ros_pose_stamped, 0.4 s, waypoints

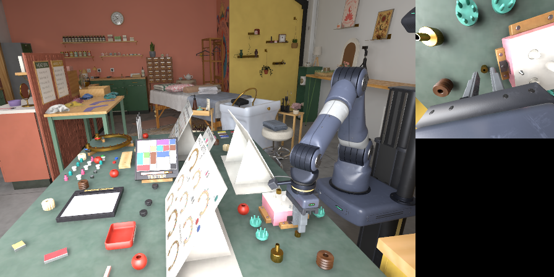R 478 264 40, 0 0 -100, -9 -100 0, 26. Base. Camera 889 854 547, -21 -93 -31, -97 23 -3
pose: {position: {x: 0.4777, y: 0.2643, z: 0.0405}, orientation: {x: 0.999, y: -0.045, z: -0.001, w: 0.001}}
gripper: {position: 0.0264}
base: {forward: 0.0000, left: 0.0000, turn_left: 0.000}

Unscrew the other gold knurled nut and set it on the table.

pose: {position: {x: 0.4749, y: 0.2326, z: 0.0977}, orientation: {x: 0.991, y: -0.137, z: 0.002, w: 0.001}}
